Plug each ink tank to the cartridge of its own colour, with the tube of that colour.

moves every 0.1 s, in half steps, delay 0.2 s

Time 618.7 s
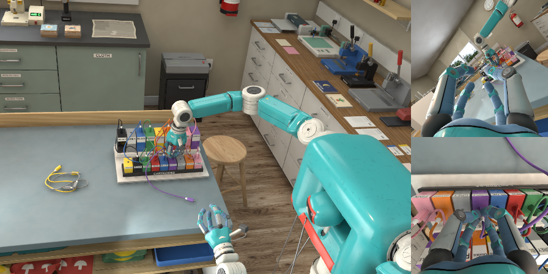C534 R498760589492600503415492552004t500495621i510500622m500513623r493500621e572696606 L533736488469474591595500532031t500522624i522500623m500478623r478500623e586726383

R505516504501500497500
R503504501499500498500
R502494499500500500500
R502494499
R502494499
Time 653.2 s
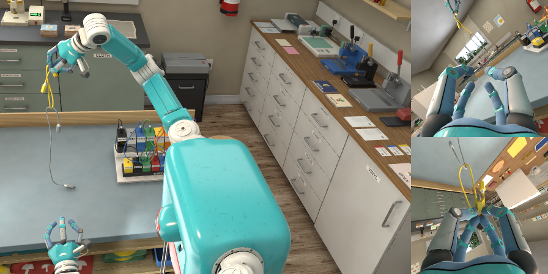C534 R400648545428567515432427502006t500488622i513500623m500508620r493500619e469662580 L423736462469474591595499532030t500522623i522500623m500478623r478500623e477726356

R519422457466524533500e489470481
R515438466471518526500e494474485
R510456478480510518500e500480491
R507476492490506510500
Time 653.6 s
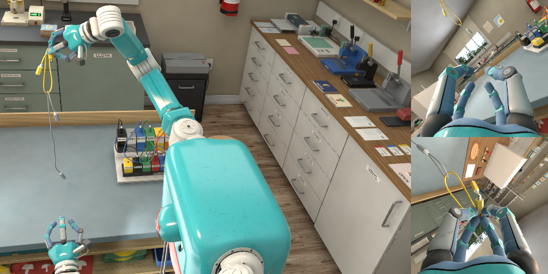C534 R403632536416553515453417532006t500488622i513500623m500508620r493500619e466655575 L423736462469474591595499532030t500522623i522500623m500478623r478500623e477726356

R503492498
hold
hold
hold
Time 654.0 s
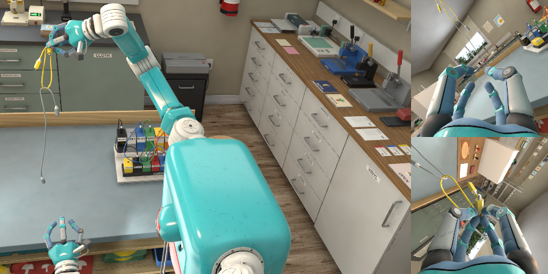C534 R404629534414550515458417537006t500488622i513500623m500508620r493500619e466654575 L423736462469474591595499532030t500522623i522500623m500478623r478500623e477726356

hold
hold
hold
hold
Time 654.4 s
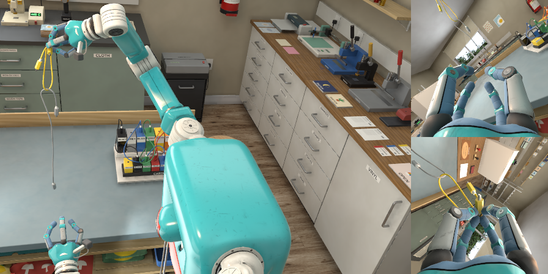C534 R404629534414550515458417537006t500488622i513500623m500508620r493500619e466654575 L423736462469474591595499532030t500522623i522500623m500478623r478500623e477726356

hold
hold
hold
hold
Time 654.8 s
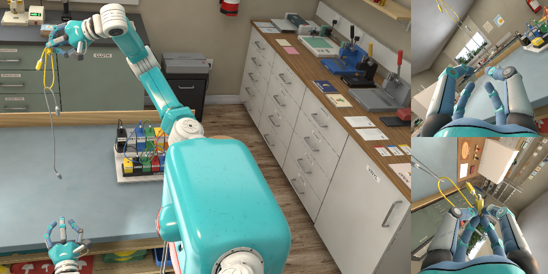C534 R404629534414550515458417537006t500488622i513500623m500508620r493500619e466654575 L423736462469474591595499532030t500522623i522500623m500478623r478500623e477726356

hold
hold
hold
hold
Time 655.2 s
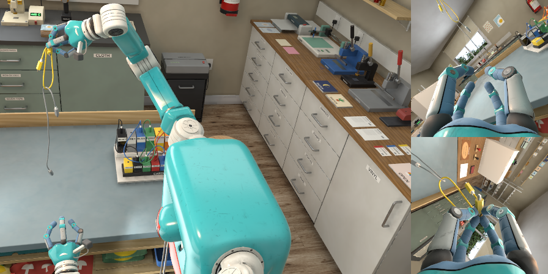C534 R404629534415550515458417537006t500488622i513500623m500508620r493500619e466654575 L423736462469474591595499532030t500522623i522500623m500478623r478500623e477726356

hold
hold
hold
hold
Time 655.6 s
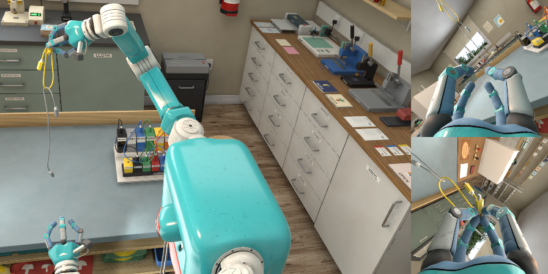C534 R404629534414550515458417537006t500488622i513500623m500508620r493500619e466654575 L423736462469474591595499532030t500522623i522500623m500478623r478500623e477726356

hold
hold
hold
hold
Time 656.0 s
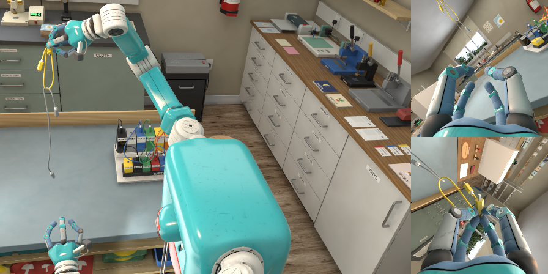C534 R404629534414550515458417537006t500488622i513500623m500508620r493500619e466654575 L423736462469474591595499532030t500522623i522500623m500478623r478500623e477726356

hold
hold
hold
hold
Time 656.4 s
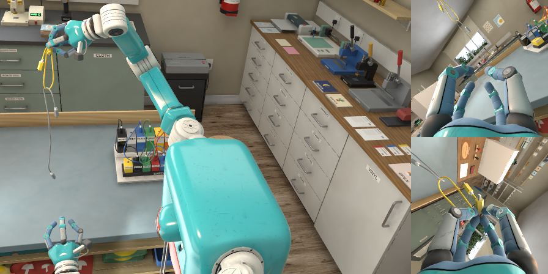C534 R404629534414550515458417537006t500488622i513500623m500508620r493500619e466654575 L423736462469474591595499532030t500522623i522500623m500478623r478500623e477726356

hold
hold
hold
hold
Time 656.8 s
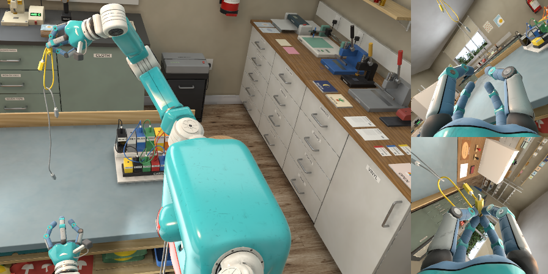C534 R404629534414550515458417537006t500488622i513500623m500508620r493500619e466654575 L423736462469474591595499532030t500522623i522500623m500478623r478500623e477726356

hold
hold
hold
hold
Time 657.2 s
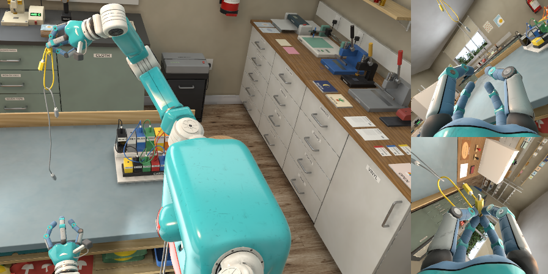C534 R404629534414550515458417537006t500488622i513500623m500508620r493500619e466654575 L423736462469474591595499532030t500522623i522500623m500478623r478500623e477726356

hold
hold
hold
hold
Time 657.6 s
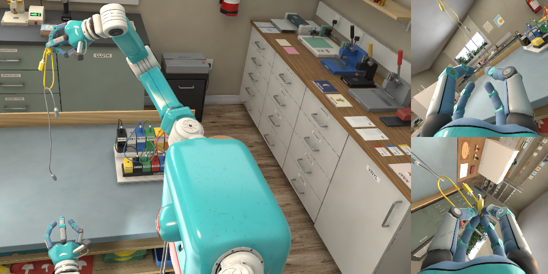C534 R404629534414550515458417537006t500488622i513500623m500508620r493500619e466654575 L423736462469474591595499532030t500522623i522500623m500478623r478500623e477726356

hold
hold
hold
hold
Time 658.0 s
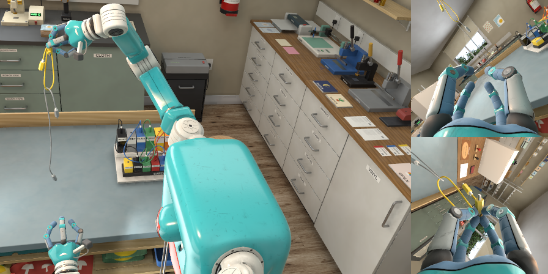C534 R404629534414550515458417537006t500488622i513500623m500508620r493500619e466654575 L423736462469474591595499532030t500522623i522500623m500478623r478500623e477726356

R504518500500500496500
R507542501500498491500
R511566503499498487500
R513582502499500482500
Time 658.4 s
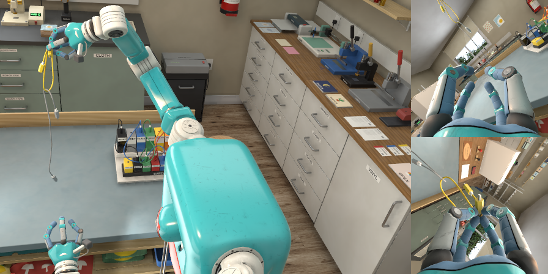C534 R404636534417554514454419536006t500488622i513500623m500508620r493500619e468655576 L423736462469474591595499532030t500522623i522500623m500478623r478500623e477726356

R514588501500500475500
R518590499498498471500
R523588501497498470500
R529584502496498465500
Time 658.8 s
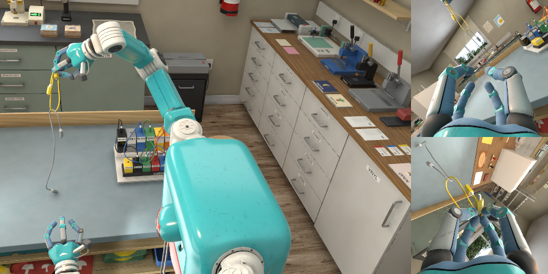C534 R407654534426566513441428537006t500488622i513500623m500508620r493500619e474659581 L423736462469474591595499532030t500522623i522500623m500478623r478500623e477726356

R532584500494498462500
R531584498494498462500
R530586499494498462500
R530586499494498462500
